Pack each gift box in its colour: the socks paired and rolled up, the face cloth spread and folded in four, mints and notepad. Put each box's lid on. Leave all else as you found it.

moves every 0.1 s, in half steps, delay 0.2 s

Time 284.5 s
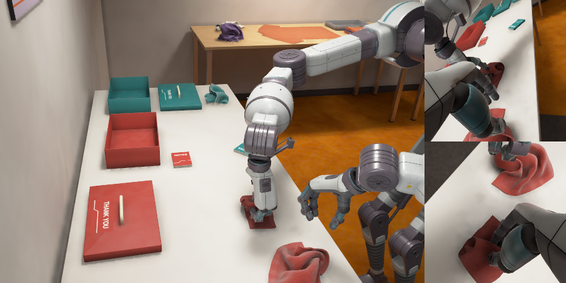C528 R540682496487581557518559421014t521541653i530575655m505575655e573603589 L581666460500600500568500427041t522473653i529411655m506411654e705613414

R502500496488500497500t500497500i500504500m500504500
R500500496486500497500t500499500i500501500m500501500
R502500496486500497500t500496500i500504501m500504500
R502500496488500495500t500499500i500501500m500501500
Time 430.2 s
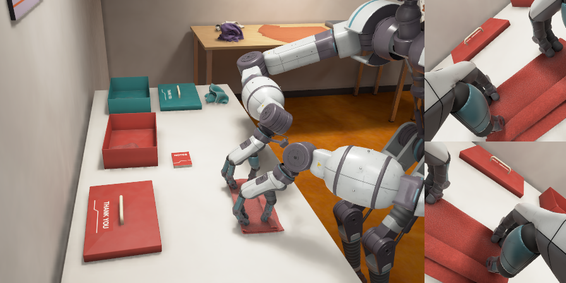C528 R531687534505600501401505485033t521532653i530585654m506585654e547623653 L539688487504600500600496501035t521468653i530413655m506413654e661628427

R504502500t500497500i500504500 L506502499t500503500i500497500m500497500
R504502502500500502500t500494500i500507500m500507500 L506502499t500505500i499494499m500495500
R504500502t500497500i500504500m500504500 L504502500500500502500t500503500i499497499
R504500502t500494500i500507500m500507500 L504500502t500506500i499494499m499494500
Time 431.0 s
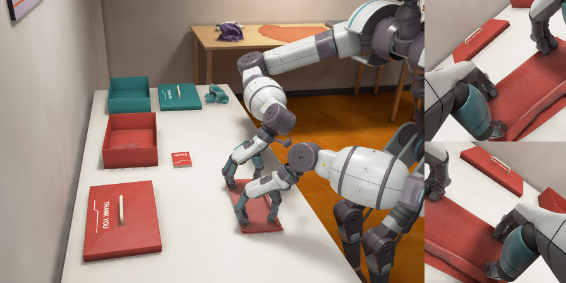C528 R533687534504600501401504485056t521522653i530598654m506599654e547624653 L542688487503600500600497501058t521479653i530401654m505401654e664627426

R504500502t500495500m501505500 Lm500495500
R502502500500500500500m501504501 L502502500
Rm500501501 Lm500498500
Ri500503500m500503500 Lm501500500
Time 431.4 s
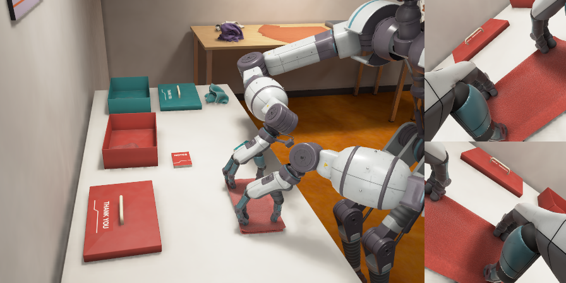C528 R534687535503600500401503485067t521517653i530604654m506604654e547624653 L543688487503600500600497501066t521484653i530399654m505396654e665627425

Rt501505500i500498501m499500500 Lm501501500
Rt501509499i500494500m499497499 Lm500502500
Rt501514499i500489500m500495500
R498502500t501514498i500489499m500494499 Li501501500m500502500
Rt500508499i500493500m500495500 Li501501501m500502501
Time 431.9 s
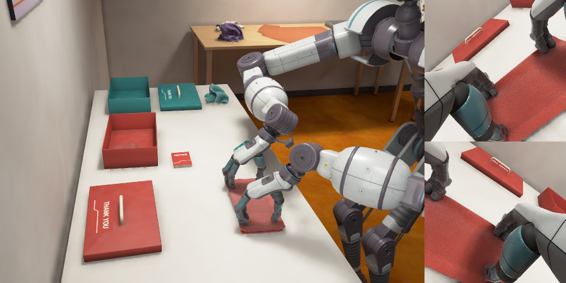C528 R534687534503600500401503485064t521520653i530604655m506605654e547624653 L543688487503600500600497501067t521484653i530399654m506396654e665627425

Rt500502500m500496500 L500502500m500502501
Rt499498501m500497500
Lm500502500
Rt500498501m500498501
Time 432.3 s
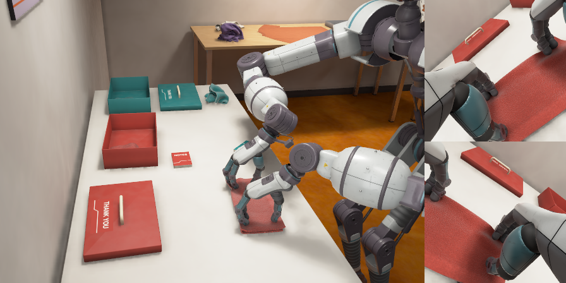C528 R534687534503600500401503485044t522532652i530594654m506598654e547624653 L543688487503600500600497501065t521484653i530400655m506398655e665627425

hold
Rt500499500 Li499500499
R500496500t500498500i500501500m500499500 L500496500
R500488500t500496500 L500488500e500488496
R500482500t500494500 L500482500
R500480500t500494500m500499500 L500478500
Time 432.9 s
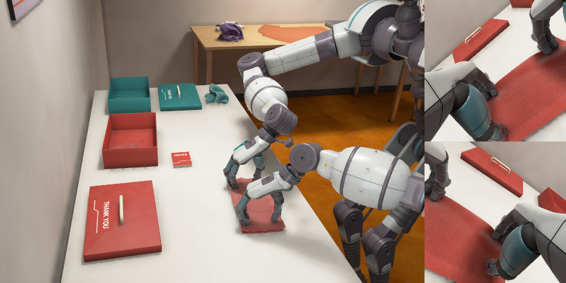C528 R534687535503600500401503485046t522528653i530593654m506596655e547624653 L543688487503600500600497501065t521485653i530400654m506400655e665627425

R500482502 L500480500
R500480500 L498480500
R500478504502496498500 L504476496500502498500
R501476510502488496500e493476517 L509468487501504494500t501499500
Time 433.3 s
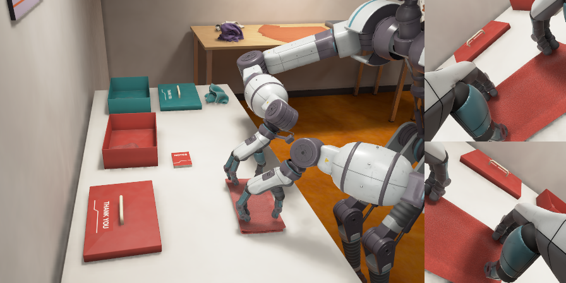C528 R534683535503600500401503485052t521522653i530594654m506595655e547622653 L543684487503600500600497501064t521485653i529400654m506400655e665625425

R501474512501484494500e494472525 L512462481501504492500
R503474514501484492500e496476526 L512462481499504490500i500501500
R503472514501484492500e498476524 L512462481499506490500t500499500
R501474514501484492500 L512462481499506490500
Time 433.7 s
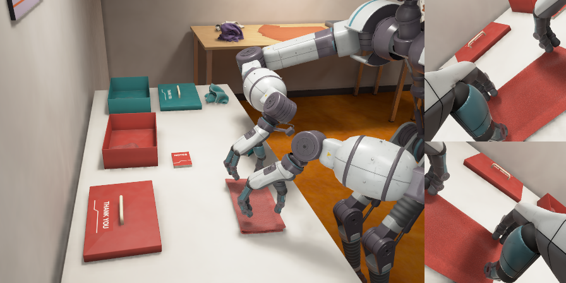C528 R534678536505600502403505478053t521522653i530594654m506595655e546618656 L545677485507600500600493499064t521484653i529400654m506400655e665621423

R501480508 L509472485499504492500
R500494504500496498500
hold
hold
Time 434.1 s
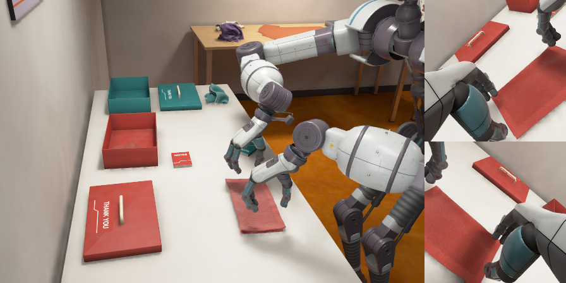C528 R535672539510599503406510468053t521522653i530594654m506594655e546614661 L547670481513599499599487495063t521484653i529401654m506400655e665616421

R501500492500490500500 L506496495500502500500m500501499
R503500486500480502500 L513490491500506500500t500497500i500502500
R505500484498478502500 L517488488500508500500t500493500i500505500m500503500
R505500486498478502500t500499500i500501500m500501500 L517490488500508500500t500498500i500502500
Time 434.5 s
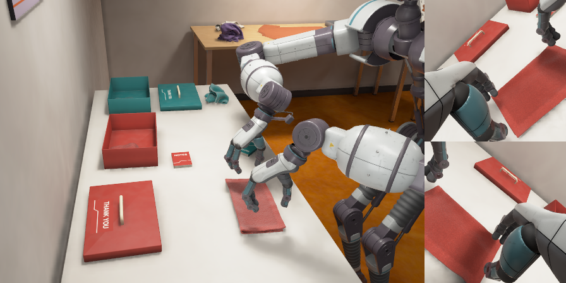C528 R535672538510599503407510465053t521522653i530594654m506594655e546614661 L548669481514599499599486494063t521483653i529401654m506400655e665616421

R503500486498478502500 L515490491502508500500t500497500i500502500
R503500484498476502500e496488504 L515490489502508500500t500501500m500501500
R505500484496476500500 L517490488500508500500
R505500484496478500500t500499500i500501500m500501500 L517490488500508500500
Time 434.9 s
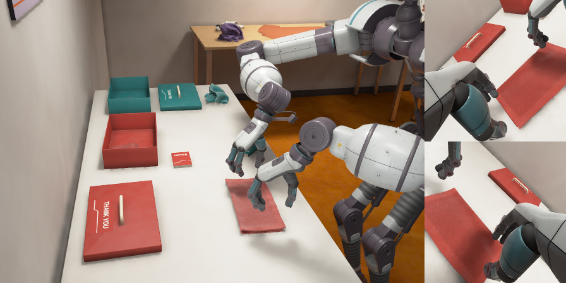C528 R536672535507600504414508449054t521521653i530595654m506595655e545613662 L551667478514599498598486488056t522479653i529404654m506403655e670613419

R505500486498478502500 L515488489500506500500m500501500
R505500486498476502500 L515490489500506500500t500499500i500501500m500502500
R505500484498478502500 L515490489500508498500t500497500i500502500m500501500
R503500484498478502500t500499500i500501500m500501500 L515490489500508498500t500499500i501501500m500501500
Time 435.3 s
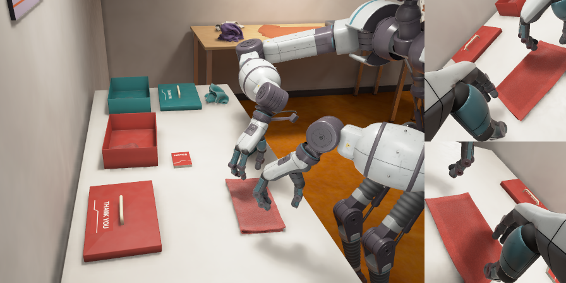C528 R537672531504600504426506433055t521520653i530596654m506596655e545611662 L555664475513599498597487482056t522480653i529404654m506404654e675610417

R503500484498476500500 L515490489500508500500t500498500m500501500
R503502486498476500500 L517490488500508500500t500494500i500504500m500503500
R503504484496478500500e498492498 L517490488500508500500t499500500i500500501m500501500
R502508482496478500500 L515490489500508500500t500496500i500503500m500502500
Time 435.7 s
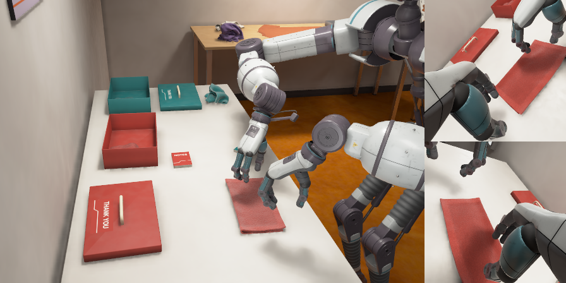C528 R537672527503600504439504421057t521520653i530596654m506597655e544610662 L559662473513599496596486476052t522478653i530406654m506405654e679607416

R500510482498476500500 L515490489500506500500t500501500i500501500
R500512482498474500500t500499500i500501500m500501500 L515490489500506500500
R498510482496476500500 L515490489502508500500t500501500m500501500
R499510484498476500500t500498500i500501500 L515490489502508498500t500499500i500501500m500501500
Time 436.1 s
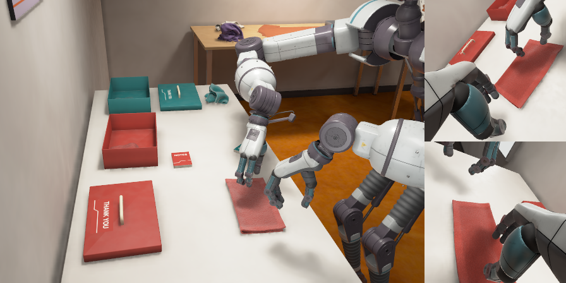C528 R538674524502600502452503412057t521520653i530597654m506597655e544609660 L562660470513599496595486471047t522475653i530408655m506408654e682605415

R499508484498476500500 L517490488500508498500t500497500i500502500
R498508482496476500500i500501500 L517488488500508500500t500499500i500501500m500501500
R500510482498476500500e495492484 L515490489500508500500t500498500i500501500
R500512482498476500500m500501500e492490483 L515490489500506500500t499500500m500501500
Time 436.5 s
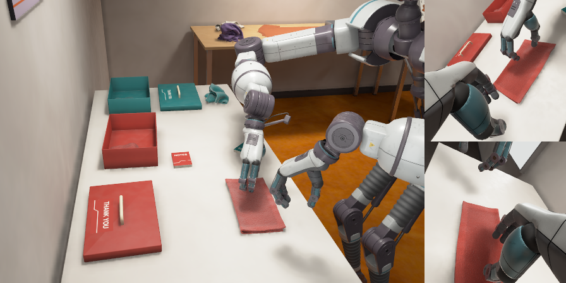C528 R538676520500600501469501405059t521518653i530597654m506598655e543609658 L565658468513599495593486466046t521475653i530409655m506409654e686603414

R500510482498476498500 Lt499500500e510486497
R500512482498476498500i500501500 Lt500501500
R498508482496476500500
R500512482498476500500t500499500
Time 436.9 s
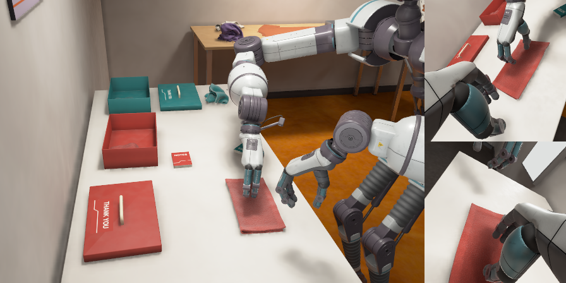C528 R538678516500600499489499401060t521518653i530598654m506599655e542607654 L568656466513599495591486462044t521474653i530410655m506410654e689600414

R498510482498476500500
R499508484498476500500
R501506490 Lt500499500
R500502496500496500500
